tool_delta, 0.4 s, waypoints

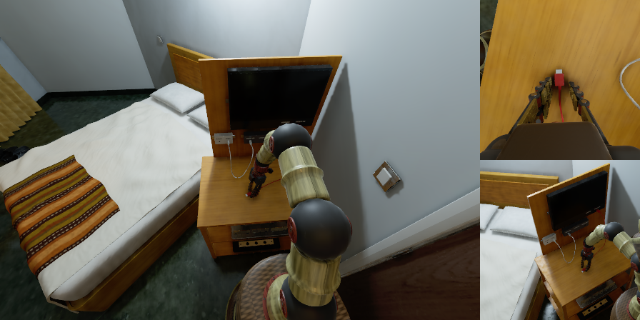R 75 956 581, -16 98 -7, -45 0 89, 37. Base. Camera 1741, 0 75 66, 100 0 0

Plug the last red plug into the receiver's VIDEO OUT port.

R500500501500500499463
